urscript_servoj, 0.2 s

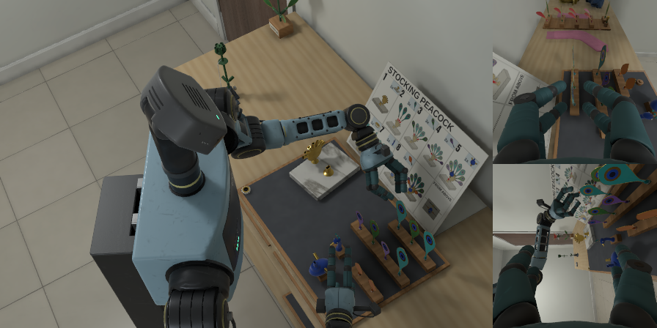R joints 0 28 -47 95 111 -38 76, 327 61 216, 11 97 -20, 4 -21 -98, 112, tips 19 -66 131, 19 66 131, -19 66 131, -19 -66 131. L joints 2 26 11 73 79 -75 1, 477 309 172, 40 -69 -60, -86 -51 1, 24, tips 19 20 131, 19 -20 131, -19 -20 131, -19 20 131. Torso joints 929. Base. Camera 310 -729 1669, -12 61 -78, 99 2 -14
servoj([0.0079, 0.4950, -0.8154, 1.6537, 1.9374, -0.6613, 1.3264]) # right
rq_move(0) # right
set_thumb([0.019, -0.066, 0.131]) # right
set_index([0.019, 0.066, 0.131]) # right
set_middle([-0.019, 0.066, 0.131]) # right
set_ring([-0.019, -0.066, 0.131]) # right
servoj([0.0382, 0.4508, 0.1967, 1.2755, 1.3775, -1.3045, 0.0223]) # left
rq_move(201) # left
set_thumb([0.019, 0.020, 0.131]) # left
set_index([0.019, -0.020, 0.131]) # left
set_middle([-0.019, -0.020, 0.131]) # left
set_ring([-0.019, 0.020, 0.131]) # left
set_torso([0.929])
set_base([0.000, 0.000, 0.0000])

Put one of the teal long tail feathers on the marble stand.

servoj([0.0088, 0.4972, -0.8166, 1.6557, 1.9355, -0.6609, 1.3289]) # right
servoj([0.1032, 0.4064, 0.1529, 1.1319, 1.3513, -1.2459, -0.0633]) # left
rq_move(202) # left
set_thumb([0.019, 0.020, 0.130]) # left
